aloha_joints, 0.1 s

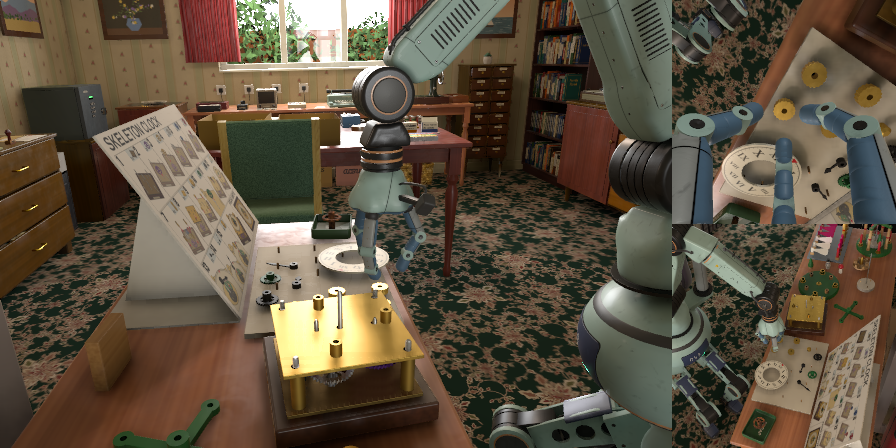R joints -25 9 116 -6 45 4, 359 169 61, -1 1 -100, 91 41 0, 38, tips 0 -31 147, 22 13 147, -21 12 146. Torso joints 143. Base. Camera 200 816 360, 32 -89 -33, -94 -33 -2
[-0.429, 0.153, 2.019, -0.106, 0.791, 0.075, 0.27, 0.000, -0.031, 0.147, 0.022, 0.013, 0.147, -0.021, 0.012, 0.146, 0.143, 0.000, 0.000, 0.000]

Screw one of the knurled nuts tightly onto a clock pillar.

[-0.431, 0.151, 2.019, -0.108, 0.791, 0.077, 0.17, 0.000, -0.022, 0.144, 0.015, 0.008, 0.144, -0.014, 0.008, 0.143, 0.143, 0.000, 0.000, 0.000]
